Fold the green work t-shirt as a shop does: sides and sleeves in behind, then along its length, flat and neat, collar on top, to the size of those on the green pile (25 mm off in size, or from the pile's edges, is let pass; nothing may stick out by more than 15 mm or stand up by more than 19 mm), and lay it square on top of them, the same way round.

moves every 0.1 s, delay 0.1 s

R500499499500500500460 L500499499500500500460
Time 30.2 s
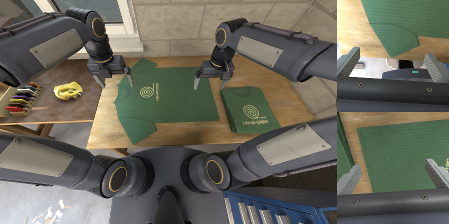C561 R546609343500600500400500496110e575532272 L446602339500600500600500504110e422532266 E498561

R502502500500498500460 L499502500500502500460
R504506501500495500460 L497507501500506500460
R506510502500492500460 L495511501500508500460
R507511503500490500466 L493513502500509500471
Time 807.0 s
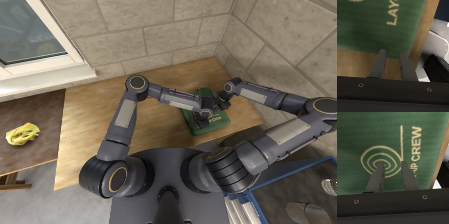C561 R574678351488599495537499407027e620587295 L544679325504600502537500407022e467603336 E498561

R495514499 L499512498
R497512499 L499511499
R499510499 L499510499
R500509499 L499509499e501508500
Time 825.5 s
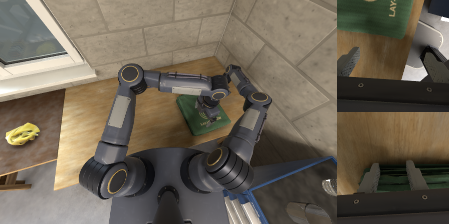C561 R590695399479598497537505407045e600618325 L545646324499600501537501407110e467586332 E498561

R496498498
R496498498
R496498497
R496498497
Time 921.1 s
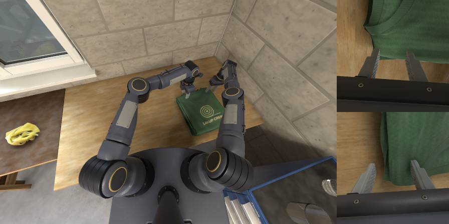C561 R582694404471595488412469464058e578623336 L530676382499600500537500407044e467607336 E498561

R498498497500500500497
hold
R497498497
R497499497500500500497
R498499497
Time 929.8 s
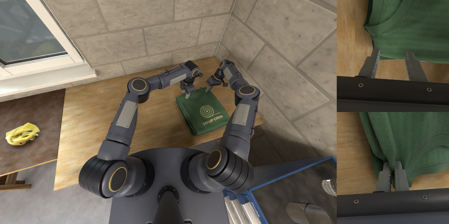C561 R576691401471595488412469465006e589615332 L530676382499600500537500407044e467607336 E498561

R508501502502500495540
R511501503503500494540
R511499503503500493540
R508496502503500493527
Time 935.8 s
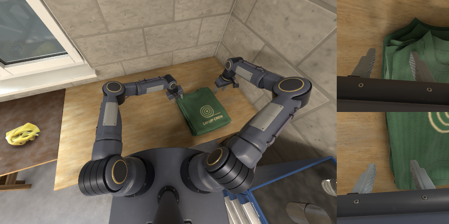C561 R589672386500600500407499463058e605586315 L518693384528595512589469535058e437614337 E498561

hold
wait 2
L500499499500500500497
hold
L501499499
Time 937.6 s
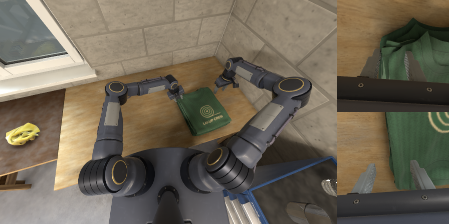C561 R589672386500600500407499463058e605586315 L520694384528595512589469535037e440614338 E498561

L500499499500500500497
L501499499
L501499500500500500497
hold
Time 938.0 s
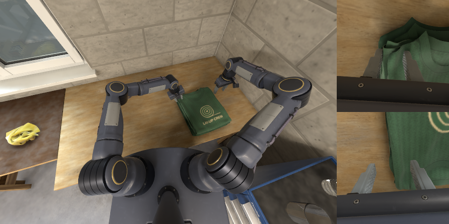C561 R589672386500600500407499463058e605586315 L521694384528595512589469535034e440615338 E498561

L500499499500500500497
L501499499
L501499500500500500497
hold
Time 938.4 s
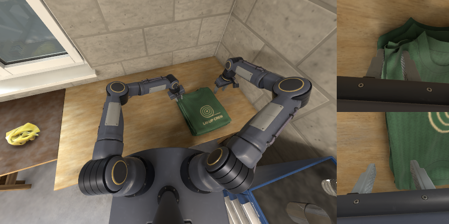C561 R589672386500600500407499463058e605586315 L521693385528595512589469535026e441615338 E498561

L500500499500500500497
L501500499
L501500499500500500497
L501499500
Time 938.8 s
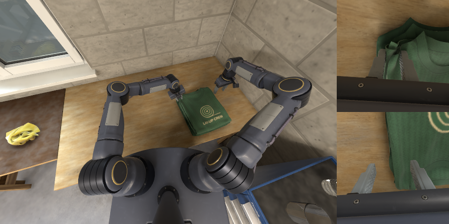C561 R589672386500600500407499463058e605586315 L522693385528595511589470535021e442615338 E498561

L501499500501500500497
hold
L500499500500500500497
L501499500
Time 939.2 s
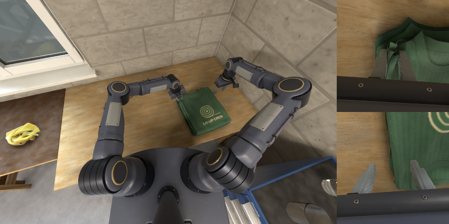C561 R589672386500600500407499463058e605586315 L522693385528595512589470535016e442615338 E498561

L501499499500500499497
L501499499
L500499500500500500497
L501499500
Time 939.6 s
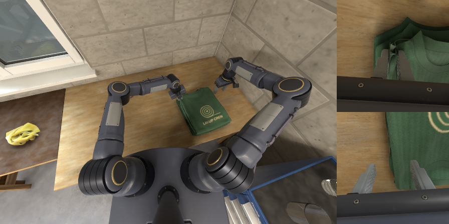C561 R589672386500600500407499463058e605586315 L523693385529595512588469535012e443615338 E498561

L501499499500500500497
L501499499
L501499500500500500497
hold
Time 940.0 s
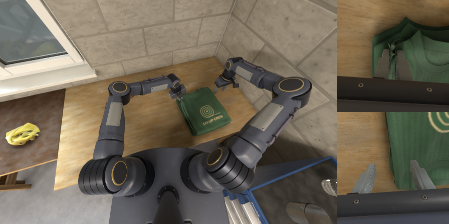C561 R589672386500600500407499463058e605586315 L524693386528595512588469535009e443615338 E498561

hold
L499500499
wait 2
L499498499e500503500
L500497499e500504500
L501497500
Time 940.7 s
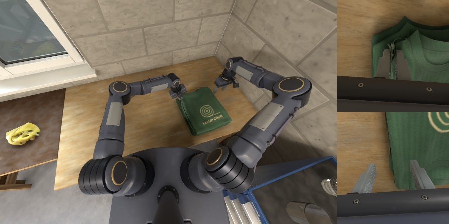C561 R589672386500600500407499463058e605586315 L524692386528595511589470535008e444615338 E498561

L501497500
L502497501
L502499501
L503501500
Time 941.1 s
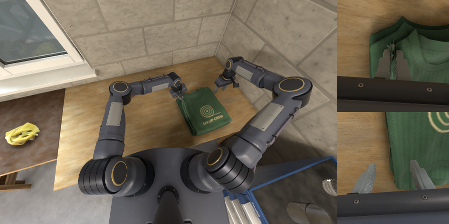C561 R589672386500600500407499463058e605585315 L525691386528595511589470535008e444615338 E498561

L502501500501500500497
L501501500501500500507
L500502500
hold
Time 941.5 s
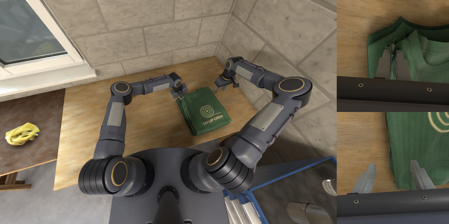C561 R589672386500600500407499463058e605585315 L526691387528595512589469535008e446615338 E498561

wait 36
L499500499500500500540
L498500498500500500540
L494501497499500503540
L490502495497500507540
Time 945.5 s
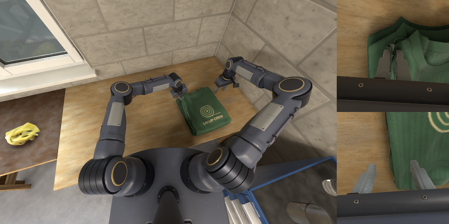C561 R589672386500600500407499463058e605585315 L525692386528595512589470535008e446615338 E498561

L487501494496500510540
L486500494496500510540
L490499495496500509540
L495498498497499507539
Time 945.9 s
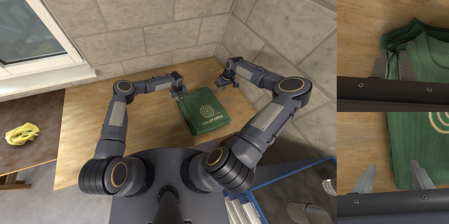C561 R589672386500600500407499463058e605585315 L521692384515599506592484536026e449613338 E498561

L499498499499500504500
hold
L499498499500500501500
hold
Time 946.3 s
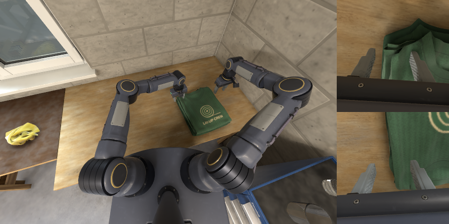C561 R589672386500600500407499463058e605585315 L520692384510599504592490537058e452612338 E498561

hold
L498500499
L497500499
L497499499
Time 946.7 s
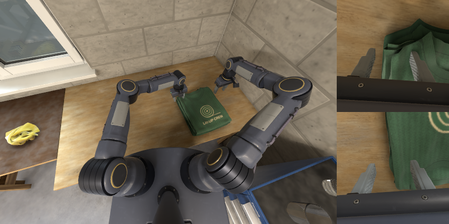C561 R589672386500600500407499463058e605585315 L520692384509600504592490537058e453612338 E498561

L496499498
L496499498
L496499499
hold
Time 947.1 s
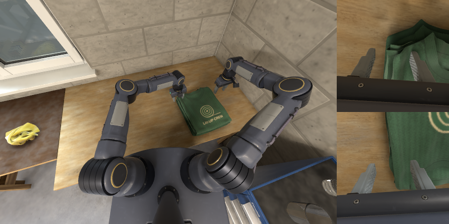C561 R589672386500600500407499463058e605585315 L519692384509600504592490537058e452612338 E498561

hold
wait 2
L499496499499500501500
L499491498499500503500
L499487498498500505500
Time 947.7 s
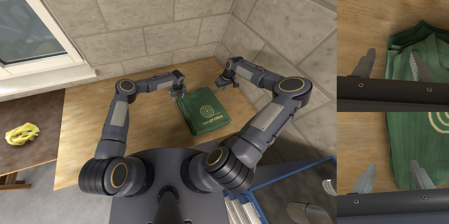C561 R589672386500600500407499463058e605585315 L518691384508600503593492537058e452611338 E498561

L497485497498500506500
L493487495498500505500
L491491493499500503500e495497500
L491498493
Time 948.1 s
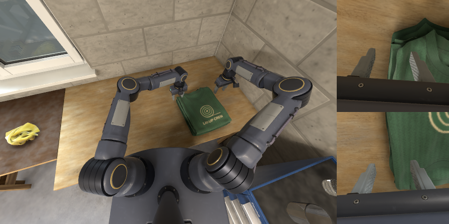C561 R589672386500600500407499463058e605585315 L516686383500600501593500537058e455608338 E498561

L492504494
L495508496
L497509498
L498508499
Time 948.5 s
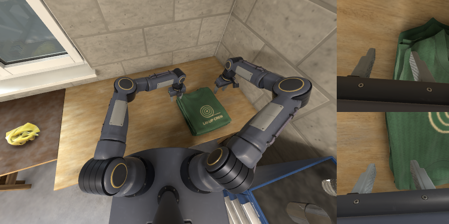C561 R589672386500600500407499463058e605585315 L514688381500600501593500537058e452608338 E498561

L497506499
L497503499
L496502499
L496500499
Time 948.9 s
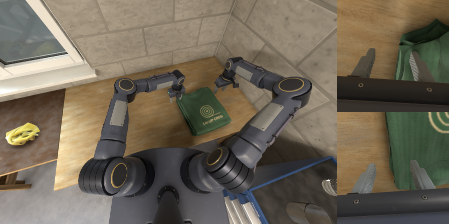C561 R589672386500600500407499463058e605585315 L513691381500600501593500537058e451610338 E498561

L497499499
L498499499
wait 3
L500498499
L501497500
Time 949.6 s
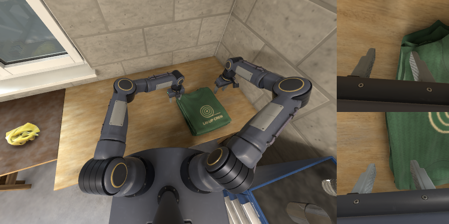C561 R589672386500600500407499463058e605585315 L512691381500600501593500537058e450610338 E498561

L501495500
L502493499
L502489499
L503486499
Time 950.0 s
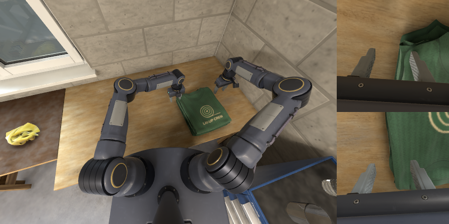C561 R589672386500600500407499463058e605585315 L513690381500600501593500537058e451609338 E498561

L504481498
L505478497
L504479496e503493500
L503483495
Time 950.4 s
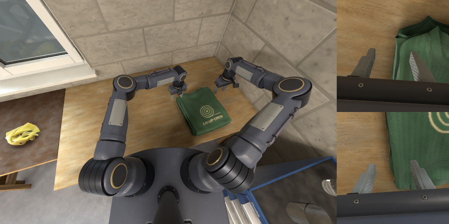C561 R589672386500600500407499463058e605585315 L515683381500600501593500537058e452604338 E498561

L501489497
hold
hold
hold
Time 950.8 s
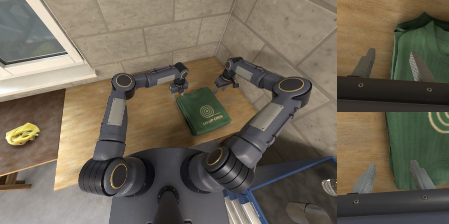C561 R589672386500600500407499463058e605586315 L516677380500600501593500537058e452602338 E498561

hold
R498502501499500502500
R496507503498500505500
R495510505497500507500
R495511506497500508500
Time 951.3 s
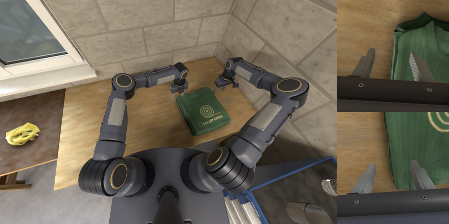C561 R588674387496600498407495463058e605588316 L516677380500600501593500537058e452602338 E498561

R494512507497500509500
R495513507497500508500
R496514506497500508500
R496513505497500508500
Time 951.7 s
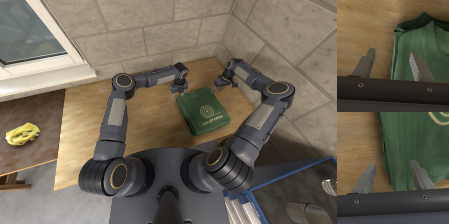C561 R587679390485599493408483463058e604598320 L516677380500600501593500537058e452602338 E498561

R497511504497500507500
R497509503498500506500
R498511502
R499513500500500501500
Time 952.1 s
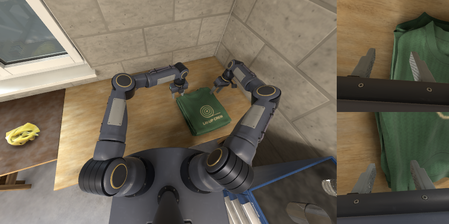C561 R585685393472595488412470464058e601607324 L516677380500600501593500537058e452602337 E498561

R499514499
R499512498
R500510498
R500506499e498511502
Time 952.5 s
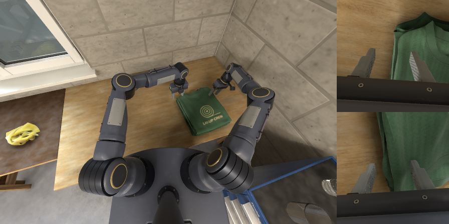C561 R585691393471595488412469464058e599611325 L516677380500600501593500537058e452602338 E498561

R500503499e499509501
Re499503500
hold
hold
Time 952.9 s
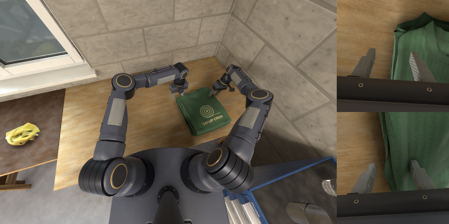C561 R585694393471595488412469465058e600613325 L516677380500600501593500537058e452602338 E498561

hold
R498498499500500500497
hold
R497497498
hold
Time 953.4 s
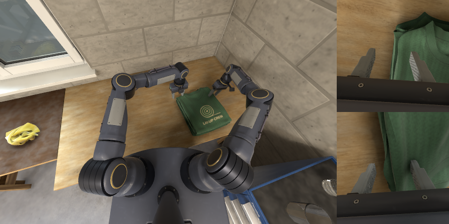C561 R585693393471595488412469465058e599613325 L516677380500600501593500537058e452602337 E498561

hold
R498499499500500500497
hold
R497498498500500500497
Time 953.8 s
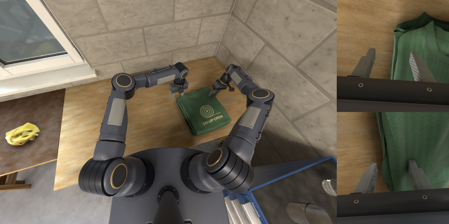C561 R584693393471595488412469465052e600613325 L516677380500600501593500537058e452602338 E498561

hold
R498498498500500500497
hold
R498499498500500500497
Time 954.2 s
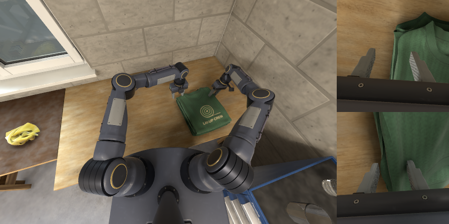C561 R584693393471595488412469465046e600612325 L516677380500600501593500537058e452602338 E498561

R497499498
R498498498500500499497
R498498499
R498499499501500500497
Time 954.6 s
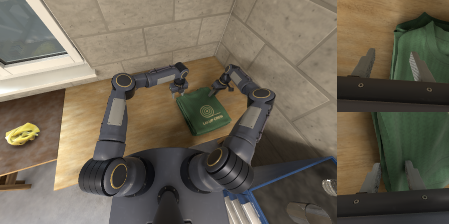C561 R583692392472595488412469465040e600612324 L516677380500600501593500537058e452602338 E498561

R498499498
R498498498500500500497
R497499498
R497499498500500500497
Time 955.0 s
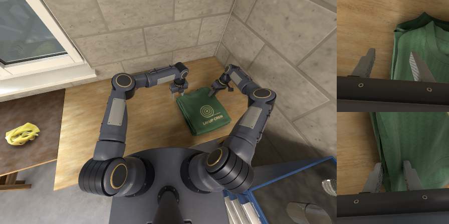C561 R583692392471595488412469465034e600611324 L516677380500600501593500537058e452602338 E498561

hold
R499499498500500500497
R498499498
R497499498500500500497
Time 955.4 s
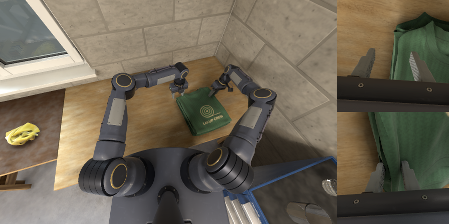C561 R582693392471595488412469465029e601611324 L516677380500600501593500537058e452602338 E498561

hold
R498498499500500500497
R498498499
R497498498500500500497
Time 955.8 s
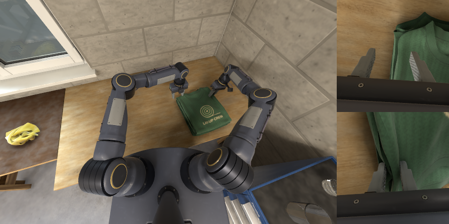C561 R582692392471595488412469465023e601611324 L516677380500600501593500537058e452602338 E498561

hold
R498499498500500500497
hold
R498499498500500500497
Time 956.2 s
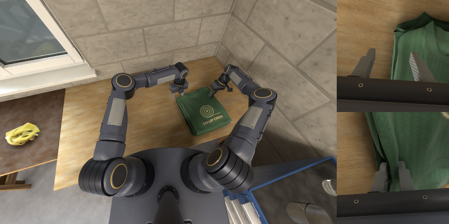C561 R581692391471595488412469465017e601611324 L516677380500600501593500537058e452602338 E498561

hold
R498498499501500499497
R497498499
R497499498500500500497
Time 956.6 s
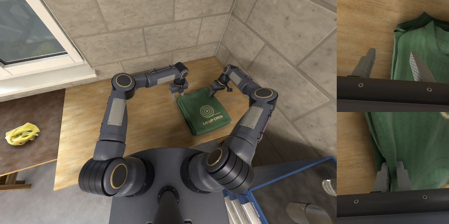C561 R580692391472595489412469464012e601610324 L516677380500600501593500537058e452602338 E498561

R498499498
R498499498500500500497
hold
hold
